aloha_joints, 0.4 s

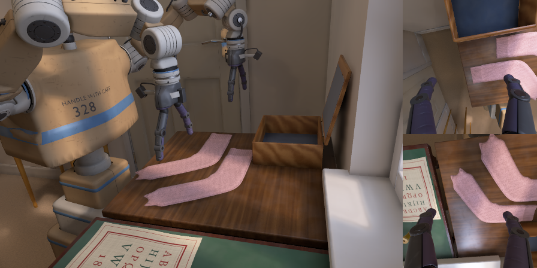R joints 134 -1 -120 76 -71 44 74, 443 -102 160, 0 0 -100, 0 100 0, 126, tips 0 -74 146, 0 74 147. L joints 137 22 -130 78 -78 42 -134, 466 294 173, 0 0 -100, 0 -100 0, 126, tips 0 75 146, 0 -74 147. Torso joints 331. Base. Camera 815 -663 457, -43 81 -39, 90 43 -10
[2.390, 0.380, -2.269, 1.355, -1.364, 0.728, -2.331, 1.00, 0.000, 0.075, 0.146, 0.000, -0.074, 0.147, 2.335, -0.017, -2.091, 1.320, -1.241, 0.777, 1.287, 1.00, 0.000, -0.074, 0.146, 0.000, 0.074, 0.147, 0.331, 0.000, 0.000, 0.000]

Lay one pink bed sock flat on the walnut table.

[2.363, 0.323, -2.292, 1.349, -1.283, 0.740, -2.235, 0.85, 0.000, 0.063, 0.146, 0.000, -0.062, 0.147, 2.301, 0.016, -2.042, 1.361, -1.272, 0.716, 1.451, 0.86, 0.000, -0.062, 0.146, 0.000, 0.062, 0.147, 0.331, 0.000, 0.000, 0.000]
